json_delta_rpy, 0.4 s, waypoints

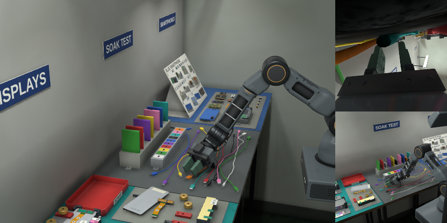R 606 166 35, 46 75 -48, -85 52 0, 30. Base. Camera 374 1641 802, 20 -92 -34, -98 -21 0

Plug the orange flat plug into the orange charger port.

{"arm": {"position": {"x": -2.5, "y": 3.3, "z": -7.3}, "rotation": {"roll": 0.0, "pitch": 0.0, "yaw": -0.5}, "grip": 0.24}}
